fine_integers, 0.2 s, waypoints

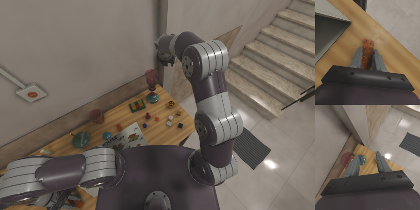R 616 -78 423, 52 -17 -84, -29 -96 1, 48. L -73 473 18, -22 -46 -86, -91 42 1, 31. Base. Camera 10 1 911, 53 -2 -85, -3 -100 0
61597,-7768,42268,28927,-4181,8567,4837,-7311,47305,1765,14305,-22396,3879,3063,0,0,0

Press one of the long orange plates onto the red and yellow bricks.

61590,-7785,42272,28931,-4181,8557,4837,-7298,47297,2473,14314,-22403,3872,1737,5,-3,-2
